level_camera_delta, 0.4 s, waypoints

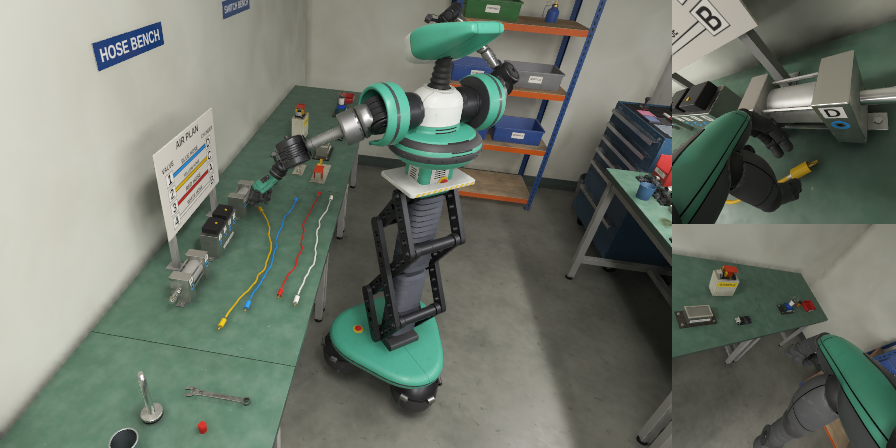R 415 424 1975, 0 100 0, -47 0 88, 96, tips 15 -12 123, 21 106 124, 4 106 125, -13 107 122, -28 104 102. L -253 949 1545, -5 100 2, 88 3 48, 33, tips 14 -23 124, 24 -70 125, 6 -71 125, -10 -41 66, -21 -39 59. Base. Camera 992, 4 56 83, 100 -6 0

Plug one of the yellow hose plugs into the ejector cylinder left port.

R500500500 L498503501500501501501t500500500i500500500m500501500r500500499l499500500 B500500500
